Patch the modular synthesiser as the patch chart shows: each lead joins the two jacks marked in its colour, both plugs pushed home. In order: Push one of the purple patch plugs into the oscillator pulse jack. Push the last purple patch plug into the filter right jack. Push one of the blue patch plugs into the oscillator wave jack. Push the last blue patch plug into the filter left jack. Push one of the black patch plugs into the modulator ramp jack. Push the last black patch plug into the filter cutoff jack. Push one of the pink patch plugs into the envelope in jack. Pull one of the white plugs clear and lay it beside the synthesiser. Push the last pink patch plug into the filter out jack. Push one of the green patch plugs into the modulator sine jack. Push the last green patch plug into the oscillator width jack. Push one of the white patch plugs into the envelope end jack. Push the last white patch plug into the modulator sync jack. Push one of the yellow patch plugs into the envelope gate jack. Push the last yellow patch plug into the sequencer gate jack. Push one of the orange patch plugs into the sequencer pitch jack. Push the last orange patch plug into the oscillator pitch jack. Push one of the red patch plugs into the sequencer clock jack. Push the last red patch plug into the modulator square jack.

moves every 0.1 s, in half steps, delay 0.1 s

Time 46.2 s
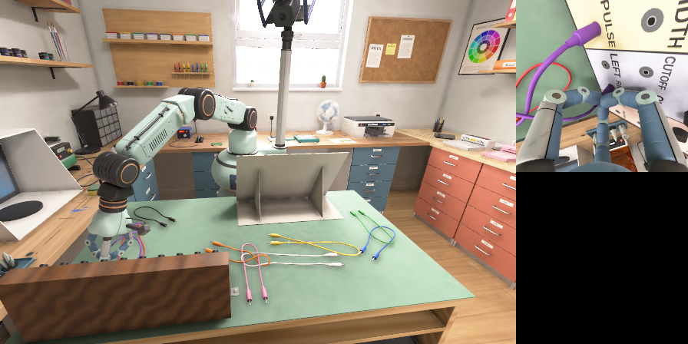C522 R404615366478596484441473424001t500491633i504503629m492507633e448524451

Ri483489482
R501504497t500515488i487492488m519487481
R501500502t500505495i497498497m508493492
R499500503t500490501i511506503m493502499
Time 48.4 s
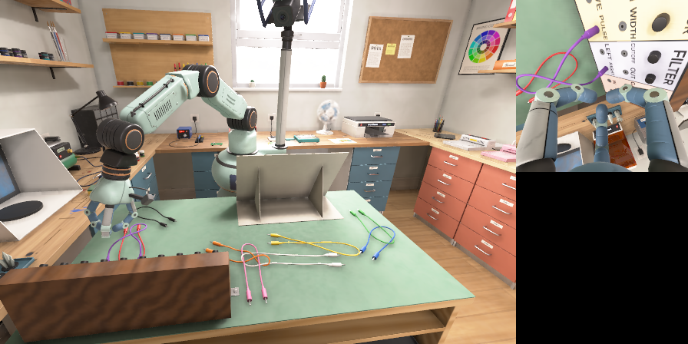C522 R407595369477595480442470424017t500483632i514508632m486508632e452506457

B500504500
B500512500
B500519500
B500526500
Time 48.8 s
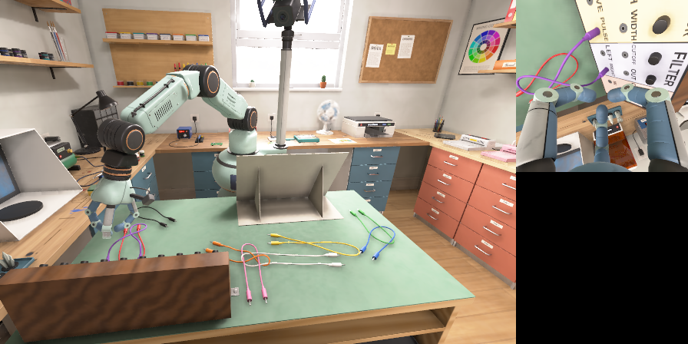C522 R409596369477595480442471424020t500482633i515509633m485509633e454506457

B499530500
B499532500
B500531500
B500528500
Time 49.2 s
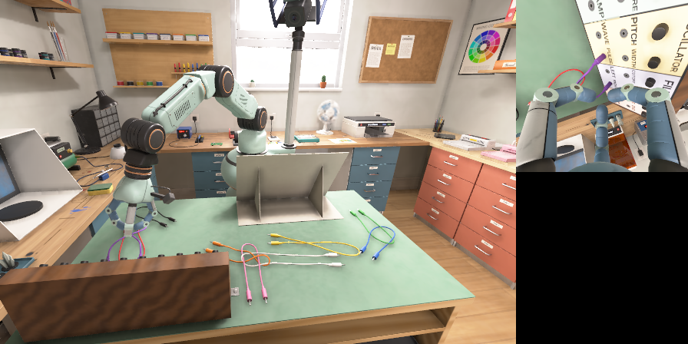C522 R421595371477595480442470424020t500482633i515509633m485509633e466506459

B500523500
B500516500
B500509500
hold
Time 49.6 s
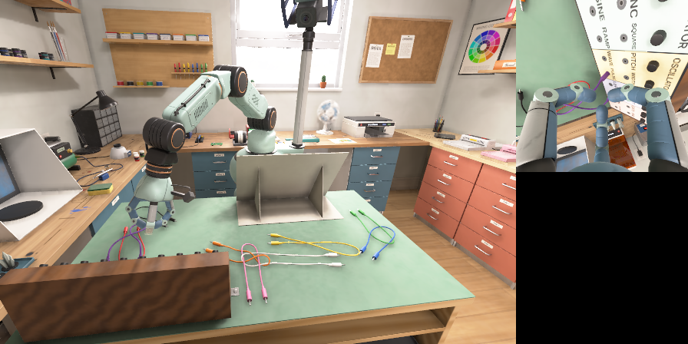C522 R432595373477595480442470424020t500482633i515509633m485509633e476506461

hold
hold
hold
hold
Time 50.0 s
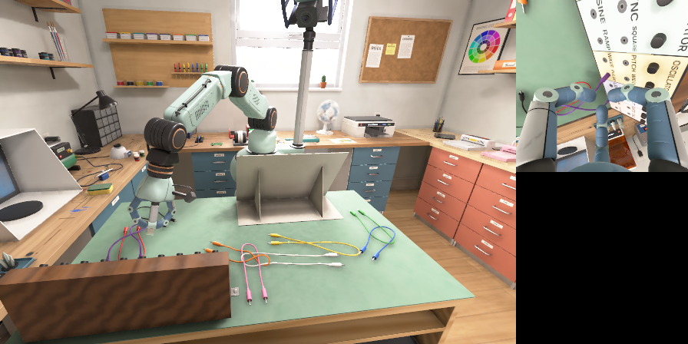C522 R432595373477595480442470424020t500482633i515509633m485509633e477506461

R524502503502498499500
R549504507505498497500
R576506511505508497500
R594508513507518495500
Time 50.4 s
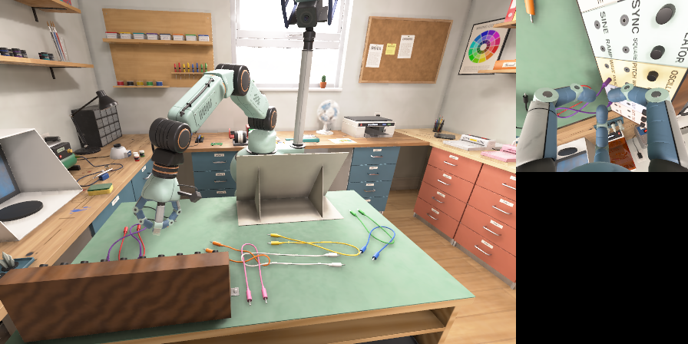C522 R438596373478596482442472423020t500482633i515509633m485509633e479504461

R607508513507524495500
R611510516505524497500
R608510515503522498500
R608510515503524498500
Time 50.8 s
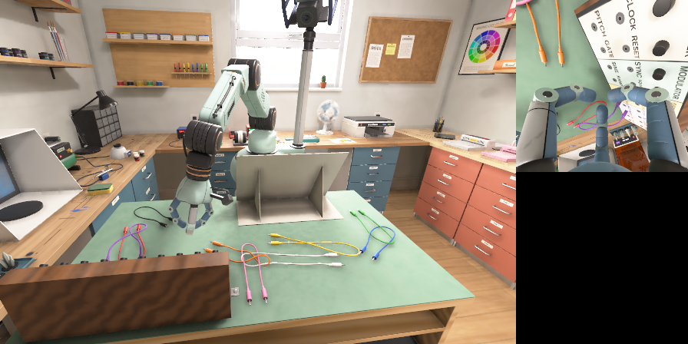C522 R459597377478597488430476432020t500482632i515509633m485509633e490500461

R606510516502522499500
R609510517501522502500
R609510517501522502500
R610510514499520503500
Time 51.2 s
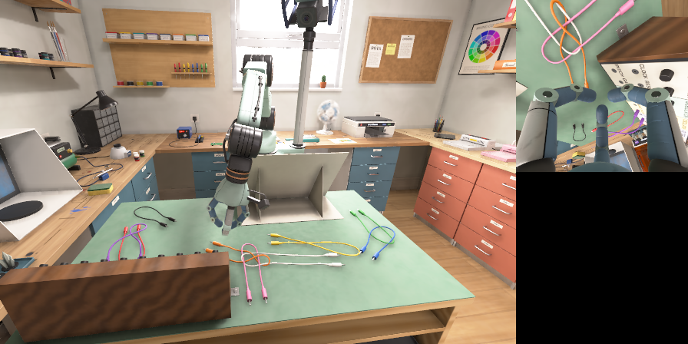C522 R483600381476597493420477445020t500482633i515509633m485509633e502497461

R610510514497520502500
R606510516497520502500
R609510517495518503500
R609510517492518503500
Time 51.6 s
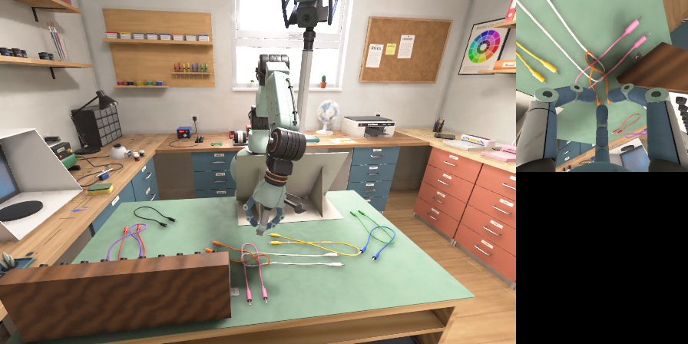C522 R507602384473596495413474459020t500482633i515509633m485509633e514497461

R609510517491518504500
R606510516490518502500
R609510517490518502500
R609510517487518502500
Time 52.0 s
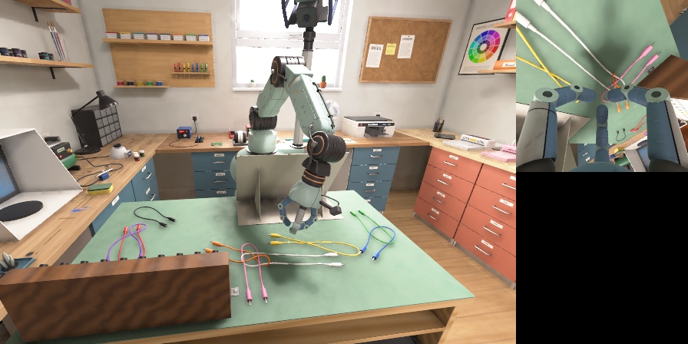C522 R530604388470595492409469473020t500482632i515509633m485509633e527498463

R609510517484518501500
R609512517483520500500
R607512518483520497500
R607510518483518497500
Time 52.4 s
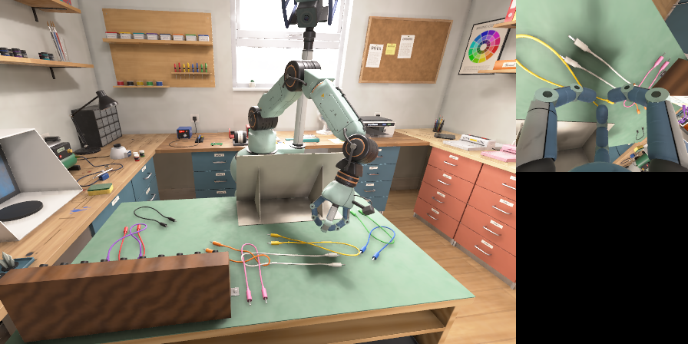C522 R554606391467593486407465490020t500482632i515509633m485509633e540502465

R609510517481518496500
R609512517479520495500
R607516518478522493500
R605524515477522492500
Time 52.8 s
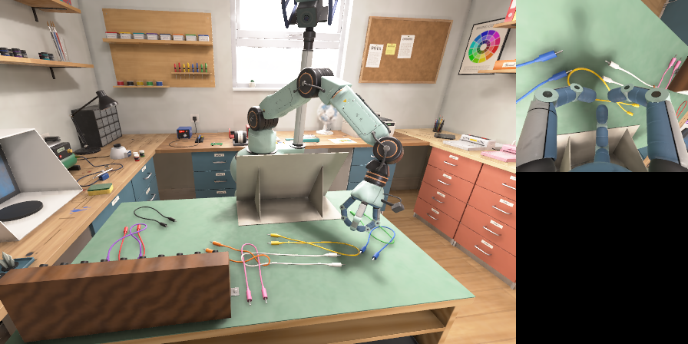C522 R577608395467592478406468508020t500482633i515509633m485509633e553508469

R592538509479520490500
R574552505482520491500
R539552497489514495500
R511544495
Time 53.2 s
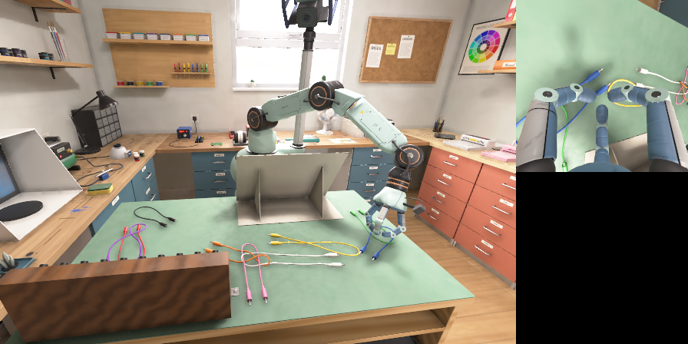C522 R597616397468589469407476528020t500482633i515509633m485509633e564519471

R498524494
hold
hold
hold
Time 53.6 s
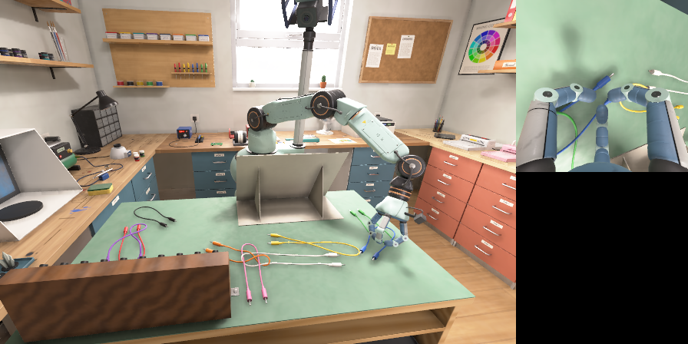C522 R599622396468589469408477531020t500482633i515509633m485509633e566525470

R494514495500498500500
R488526486
R490530485500496500500
R492528489
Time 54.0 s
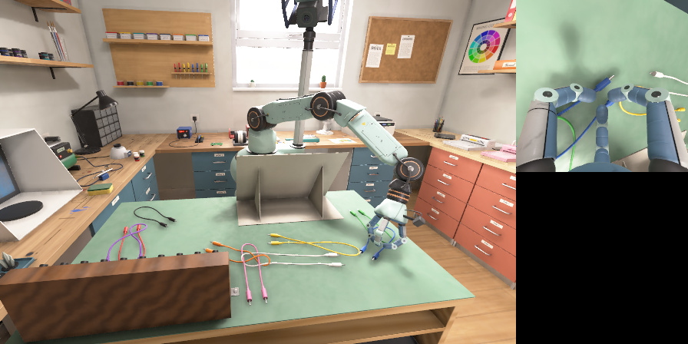C522 R598625395468589468407477530020t500482633i515509633m485509633e565527469

R494524495
R496520498
R499520498
R500518500
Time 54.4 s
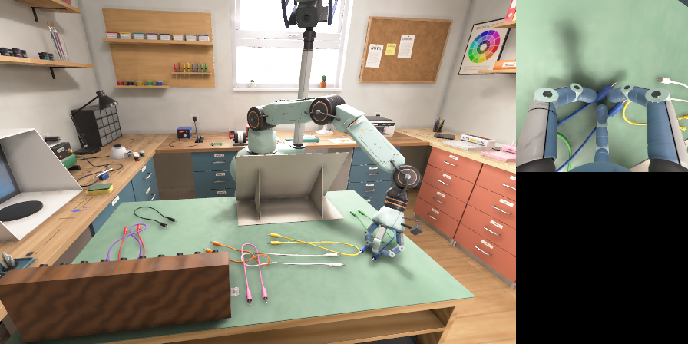C522 R596630393468589468407477529020t500482633i515509633m485509633e565530468

R500512500
hold
Rt500499501
R500510500m499499501
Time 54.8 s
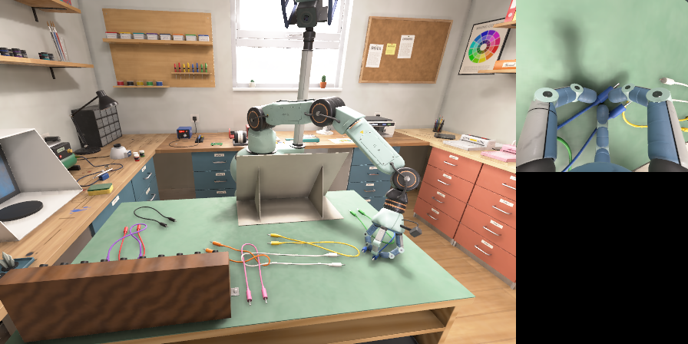C522 R596631393468589468407478529020t500483632i516509632m485510632e565532468

Rt500504501i496498501m503497501
R500508500
R500506500t500504500m504497500
Rt500504500i496497500m504496499
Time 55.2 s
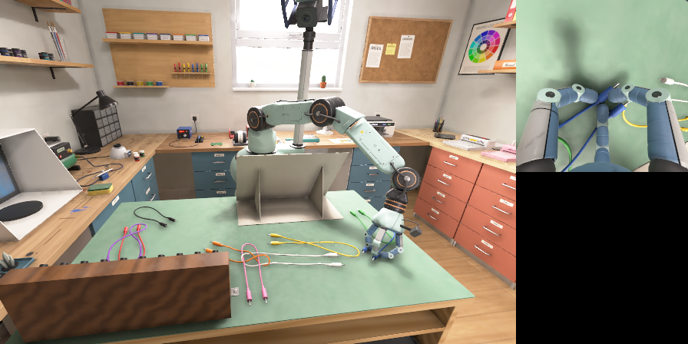C522 R596631393468589468407477529016t500486633i515509632m487508633e565532468

Rt500504500i496497500m505497500
Rt500499500m504497500
Rm500500499
Ri496497500
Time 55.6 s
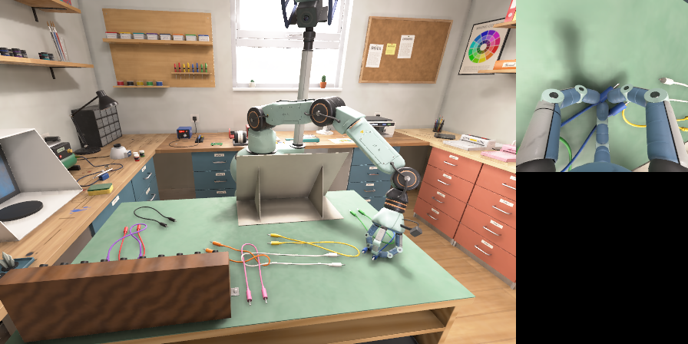C522 R597631393468589468407477529011t500488633i514509633m490506634e565531468

Rm499500499
Rt500503498i497498498m505497497
R500496500t500506497i494496496m509494495
R498472501t500507495i492495494m511493492
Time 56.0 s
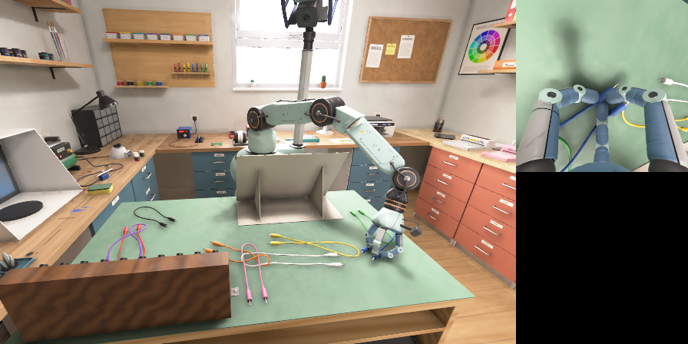C522 R596631393468589467407477529011t500487632i512507632m490506633e565531468

R496440501501496502500t500505497i495497497m507495495
R493412505503492505500t500504498i499500500m505496496
R493398505505492507500t500503499i501501502m504496497
R495392503505490507500i500501502m505496497
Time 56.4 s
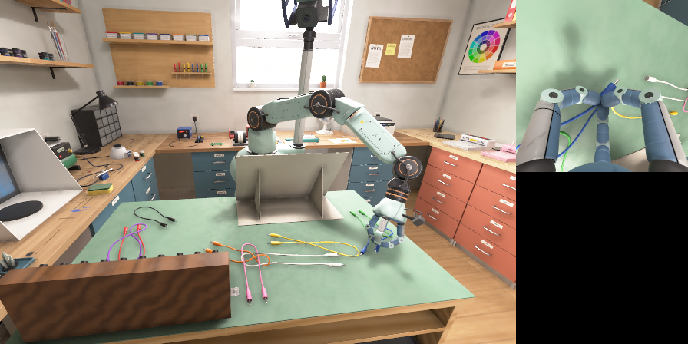C522 R596619393468589467406476526003t500489631i507504628m493506632e564522470

R492392503506490505500t500504498i499500501m505495496
R492390503506490505500i498499500m506495495
R492390503505492504500t500505498m507495495
R492392503502492503500
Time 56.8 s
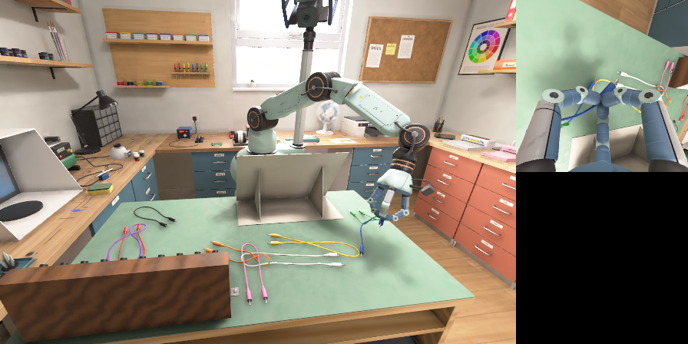C522 R594595394467589468406471517003t500489632i507504629m493506633e560508473

R492392503502490503500m507494495
R493392505504490502500m506494495
R492390503503490501500i499500500
R492390503502490499500m506495495
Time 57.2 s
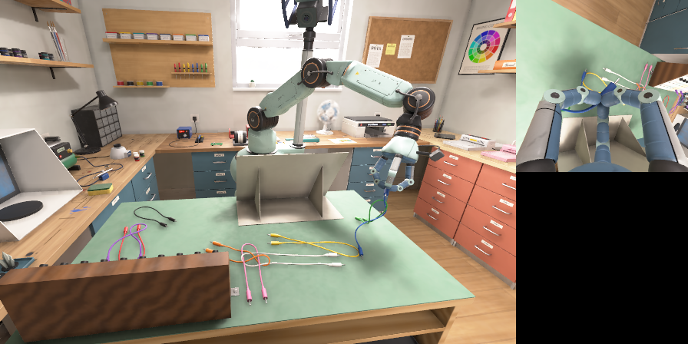C522 R593572395468589468405470510002t500490633i507504629m493506633e556497478

R492390503502490499500t500504498m505495496
R492392503501492497500
R492394503498492497500
R492400503498490497500
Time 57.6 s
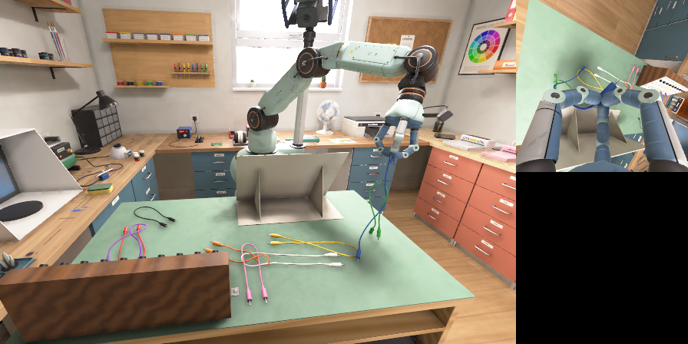C522 R591548396472590466404471503002t500490633i507504630m493506634e551489482

R492404503498488497500
R492406503497490495500
R495416503495494493500t500504497i498499500m506494495
R495426503494496495500t500505496i498499499m507494494
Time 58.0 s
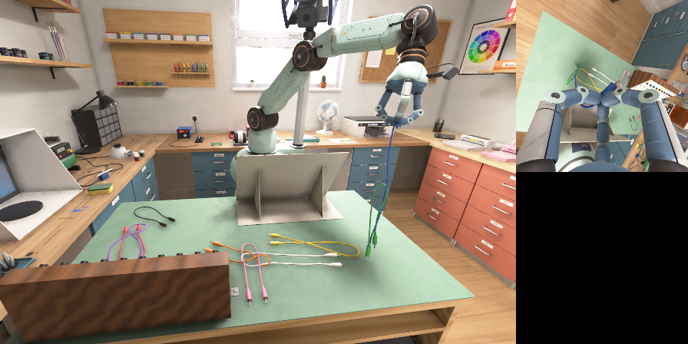C522 R589526396478590462403474496002t500490633i507504629m493506634e548484485

R497450502495498496500i497499499m508493494
R498478501
Rt500505497m507494495
Rt500504497i499500500m506495495
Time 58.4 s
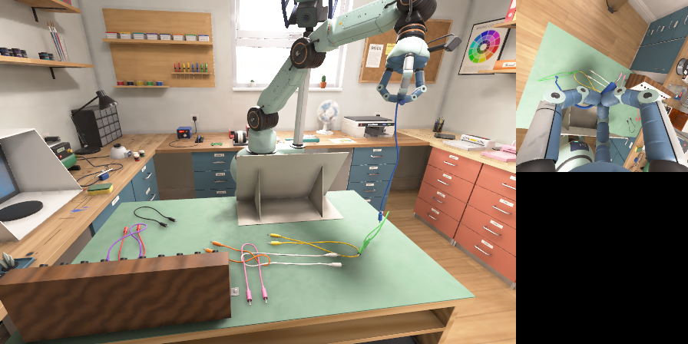C522 R589515397481589459403477494002t500490633i507503630m493506634e546482487

hold
hold
hold
hold
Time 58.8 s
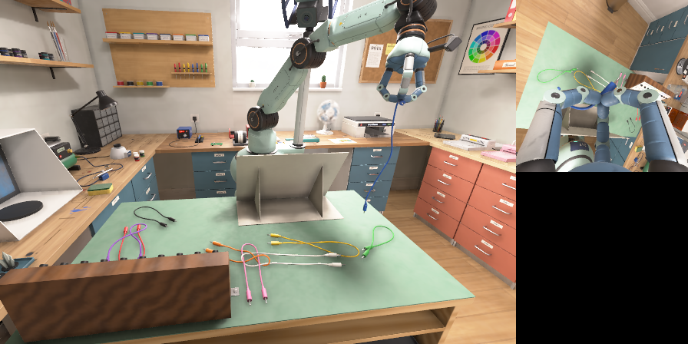C522 R589515397481589459403477495002t500490633i507503630m494506634e546482487

hold
hold
hold
hold
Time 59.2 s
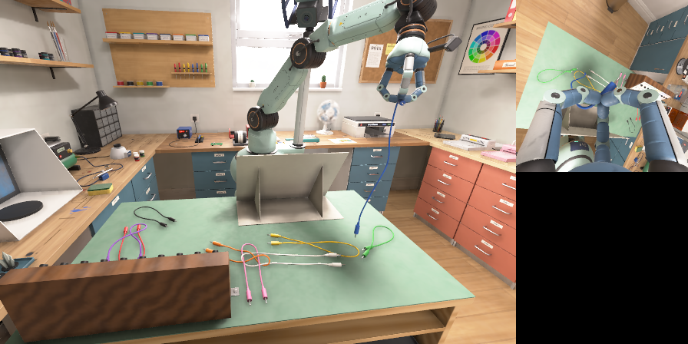C522 R589515397481589459403477495002t500490633i507503630m494506634e546482487

hold
hold
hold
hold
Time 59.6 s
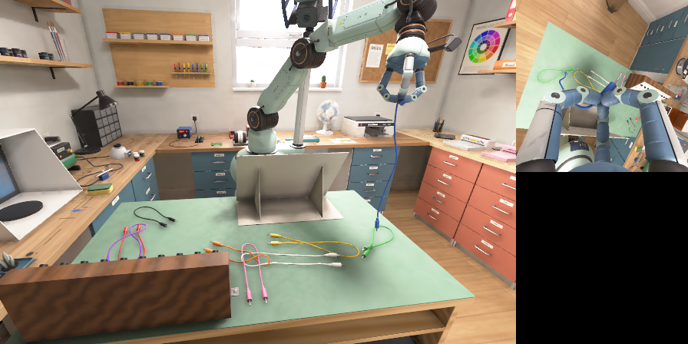C522 R589515397481589459403477495002t500490633i507503630m494506634e546482487

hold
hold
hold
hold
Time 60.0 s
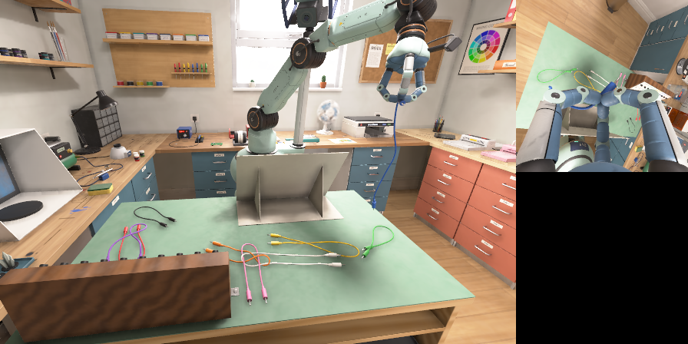C522 R589515397481589459403477495002t500490633i507503630m494506634e546482487

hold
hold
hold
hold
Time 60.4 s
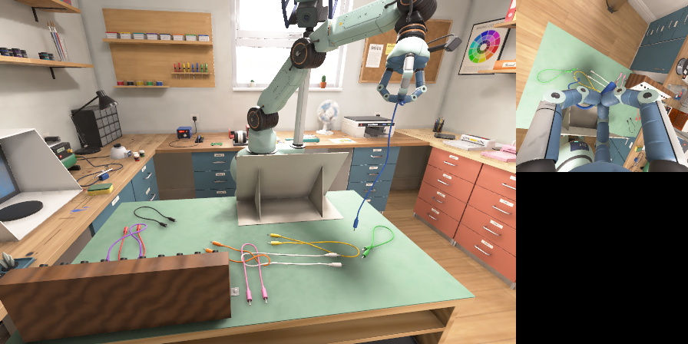C522 R589515397481589459403477495002t500490633i507503630m494506634e546482487

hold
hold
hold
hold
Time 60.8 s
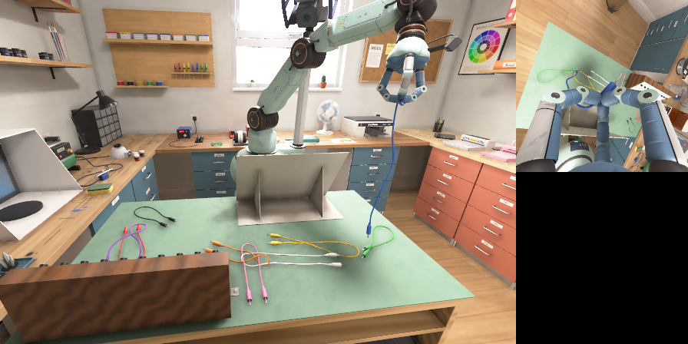C522 R589515397481589459403477495002t500490633i507503630m494506634e546482487

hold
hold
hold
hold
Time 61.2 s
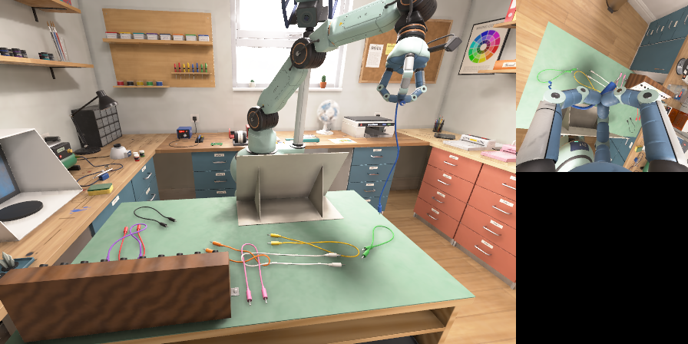C522 R589515397481589459403477495002t500490633i507503630m494506634e546482487

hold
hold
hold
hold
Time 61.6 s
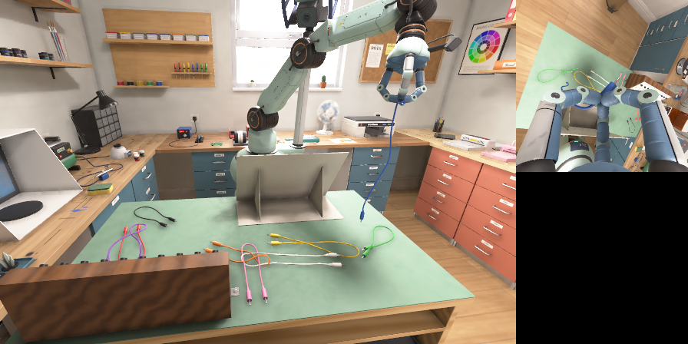C522 R589515397481589459403477495002t500490633i507503630m494506634e546482487

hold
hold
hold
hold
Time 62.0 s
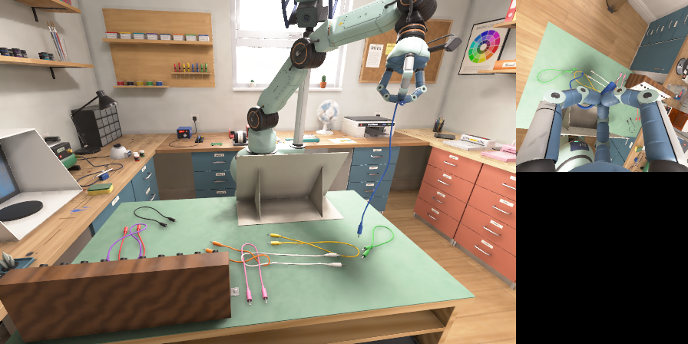C522 R589515397481589459403477495002t500490633i507503630m494506634e546482487

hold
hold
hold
R477500502501504502500
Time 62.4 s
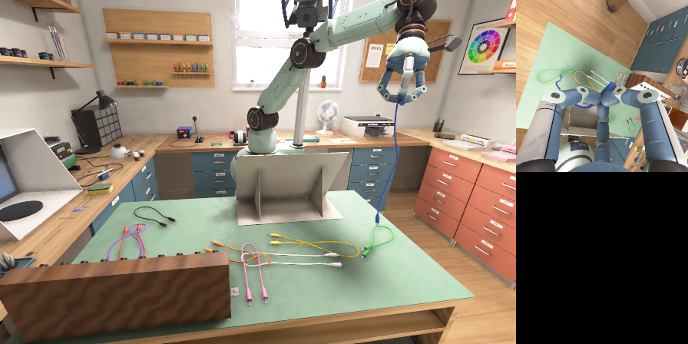C522 R589515397481589459403477495002t500490633i507503630m494506634e546482487

R451500503504504502500
R427502504506500505500
R414502506508496509500
R410502507511494509500t500505497i498500499m507494494
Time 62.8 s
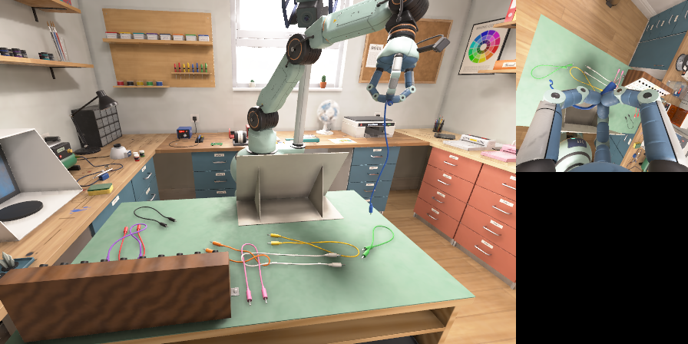C522 R579515397479590461403475495002t500490633i507503630m494506634e541478489

R410502507511494509500i497499499
R404502506510496508500t500506496i497499498m508493493
R400502506509496506500
R395504507508496504500
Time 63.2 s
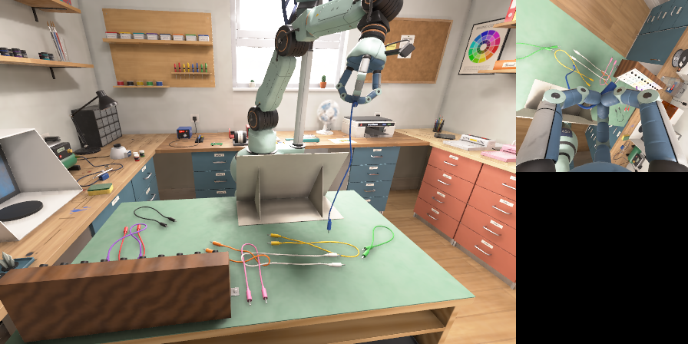C522 R559516399475591467405469489002t500490633i507503630m494506634e530471493

R394504505506498505500
R392502506506498505500
R394502508506498505500
R395502510505500504500
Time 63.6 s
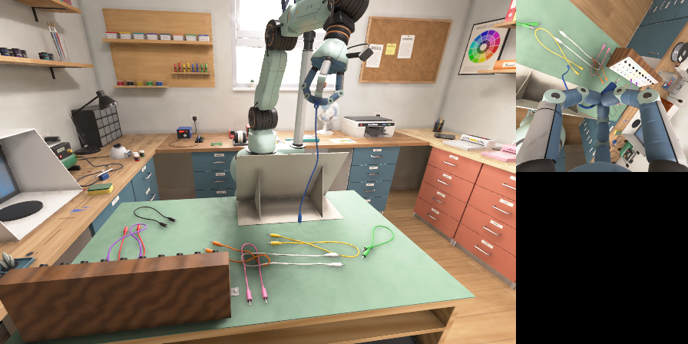C522 R536517400472592471407467485002t500490633i507503630m494506634e520466498

R393504511505502504500
R393502514
R394502515503500505500i498499499m507494494
R395502517503502505500i497499499m508493494
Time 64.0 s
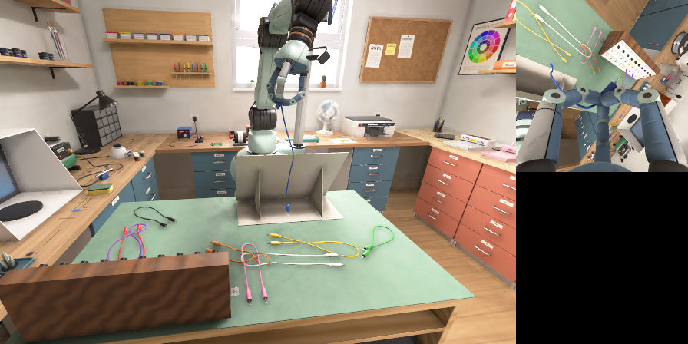C522 R512518402470592474407466484002t500490633i507503630m494506634e513462504

R394502520m508493493
R397502523502502503500i497499498
R397502527503502505500
R398506529503502505500
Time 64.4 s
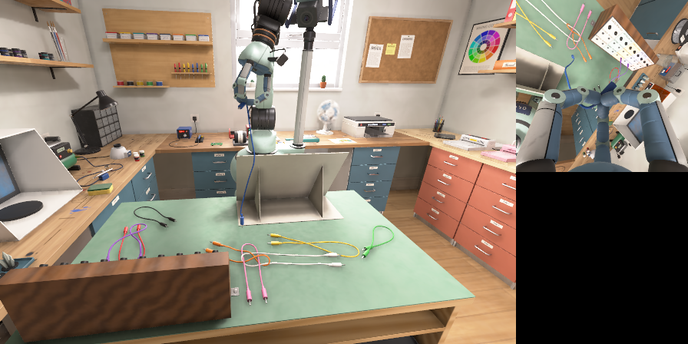C522 R489518407468592476408464484001t500490633i507503630m494506634e508460508

R400508531501504504500
R406516533502504506500
R412526532503504505500
R420538529505502504500
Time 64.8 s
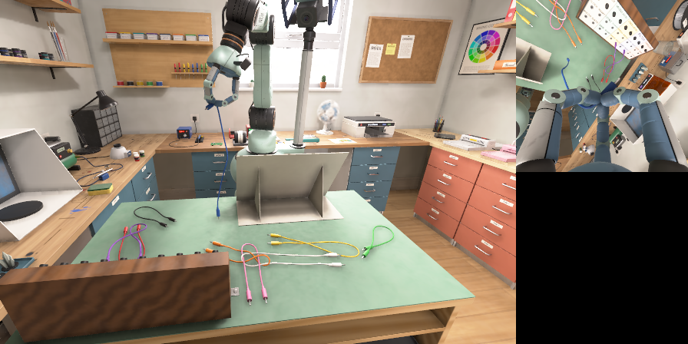C522 R468521413465591478409462485001t500490633i507503630m494506634e504459512

R432546525508502502500
R442556521513498501500
R450564515518494497500
R456572506521488495500t500505497i498500500m506494495
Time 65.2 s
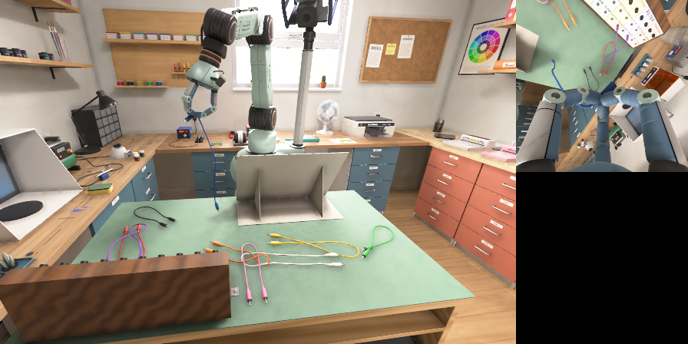C522 R452531419464592484409462483001t500490633i507503630m494506634e501460510

R461582500520482494500
R471592493519480492500
R481594486519480492500
R488598479514480493500
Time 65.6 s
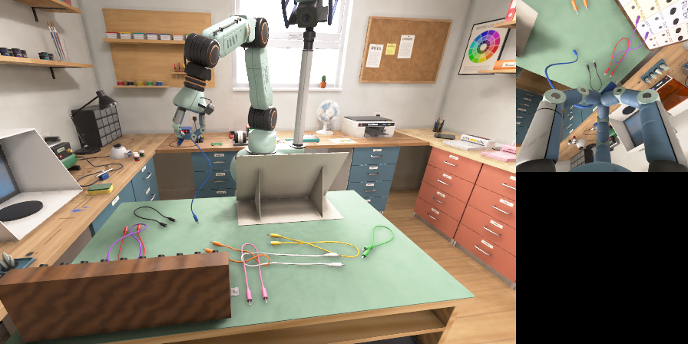C522 R444549420470595495410470467001t500490633i507503631m494506634e494464500

R492600471511478492500
R493598466510478493500
R490594458507478495500t500506496i497499498m508494494
R488588448502478496500m508493493
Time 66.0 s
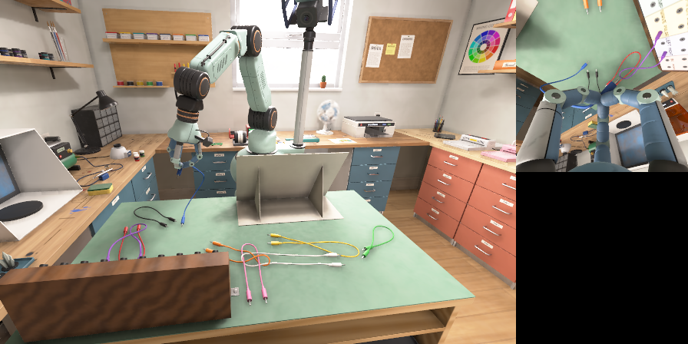C522 R442570414476597500416479451001t500490633i507503631m494506634e488474486

R487580436499478498500i496499498
R484568424493478500500
R482558415490476502500
R482552410488476504500m509493493
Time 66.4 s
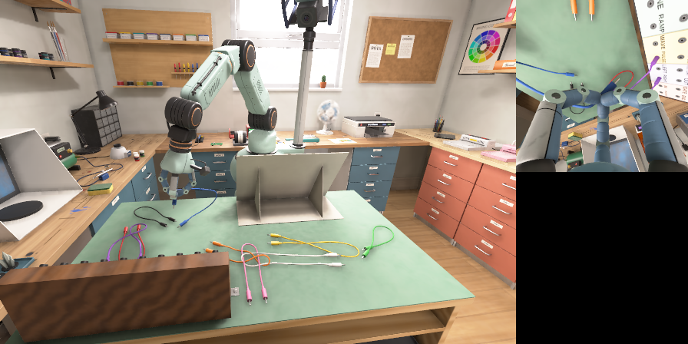C522 R439588400478598497425481437001t500490633i507503630m494506634e482487473

R482552410488476504500
R483558419488478504500
R489562435491482504500
R495554457494488502500
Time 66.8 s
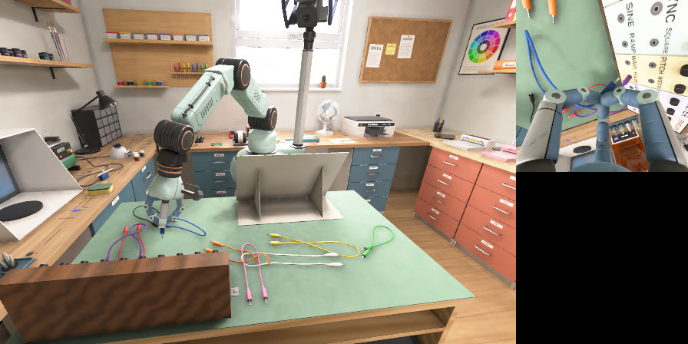C522 R435600381478597487437475427001t500490633i507503631m494506634e478502463

R498540477497494499500
R499520491i497499498m508493493
Rt500505497i498500499m507494495
hold
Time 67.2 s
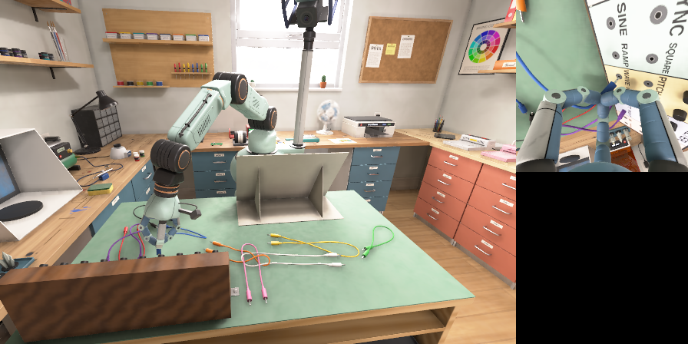C522 R434609375478596484441474424001t500490633i507503631m494506634e477512458

R501500502
Rm507494494
hold
hold
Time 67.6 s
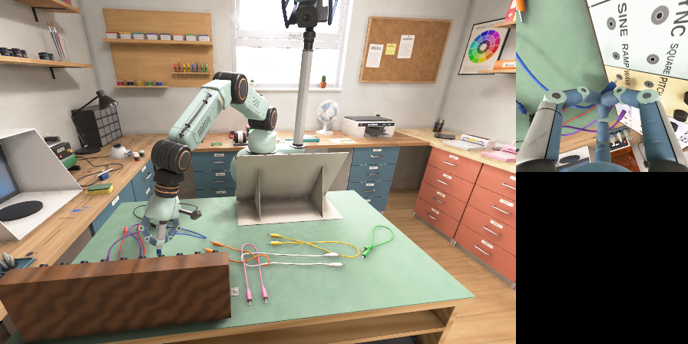C522 R435610375478596483441473424001t500491634i507503631m494506635e477511458

R497508495
R494514492
R497512495
R499504498
